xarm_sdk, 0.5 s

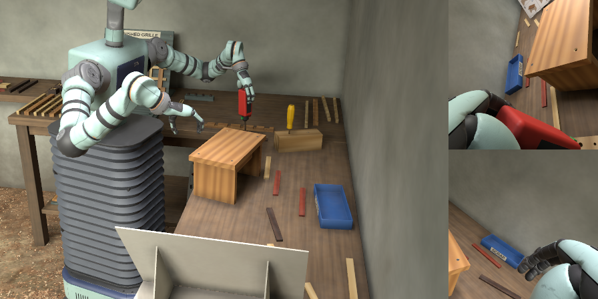R 515 -351 333, 1 37 -93, 91 39 16, 53, tips 13 7 105, 18 72 106, 4 72 105. L 469 264 231, 7 8 -99, -77 64 0, 36, tips 22 -14 105, 16 -64 106, 3 -61 105. Base. Camera 1138 -1584 893, -35 84 -41, 92 39 2
right.set_servo_cartesian([514.7, -350.8, 332.8, 170.2, -19.3, 116.3])
right.set_gripper_position(556)
right.move_thumb(12.7, 6.8, 104.7)
right.move_index(17.8, 72.1, 105.8)
right.move_middle(3.6, 72.1, 105.2)
left.set_servo_cartesian([469.1, 263.6, 230.8, -180.0, 5.9, -129.8])
left.set_gripper_position(378)
left.move_thumb(21.7, -14.2, 104.5)
left.move_index(15.7, -64.1, 105.7)
left.move_middle(2.5, -61.2, 104.8)
base.move(0.0, 0.0, 0.0)

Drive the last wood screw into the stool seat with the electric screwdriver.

right.set_servo_cartesian([514.7, -350.9, 332.7, 170.3, -19.3, 116.3])
right.set_gripper_position(559)
right.move_thumb(12.4, 6.5, 104.5)
right.move_middle(3.9, 72.8, 105.4)
left.set_servo_cartesian([468.3, 262.7, 221.2, -180.0, 5.9, -129.8])
left.set_gripper_position(214)
left.move_thumb(20.1, -27.5, 102.3)
left.move_index(16.5, -54.0, 103.5)
left.move_middle(2.7, -57.7, 103.7)
